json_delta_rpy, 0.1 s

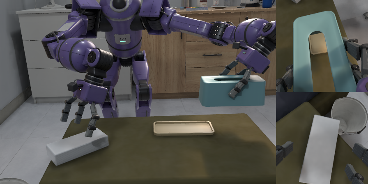R 860 -122 81, 25 -34 -90, -80 -60 0, 128. L 726 422 162, -2 -59 -81, -100 3 0, 99. Camera 1707 94 512, -94 -1 -34, 0 100 -4

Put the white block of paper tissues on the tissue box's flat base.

{"right": {"position": {"x": 0.4, "y": -0.7, "z": -5.1}, "grip": 0.97}, "left": {"grip": 0.64}}
